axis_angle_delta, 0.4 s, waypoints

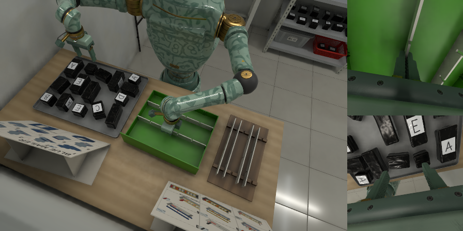R 421 -358 181, 0 0 -100, 0 -100 0, 70. L 565 141 38, 0 0 -100, -100 5 0, 3. Base. Camera 937 265 880, -47 -15 -87, -37 93 4

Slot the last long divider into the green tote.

right position: 0.0 0.0 0.0
left position: -0.1 0.0 -1.3; rotation: 0.98 0.15 -0.14 0.5; gripper: 0.0
base: 0.0 0.0 0.0
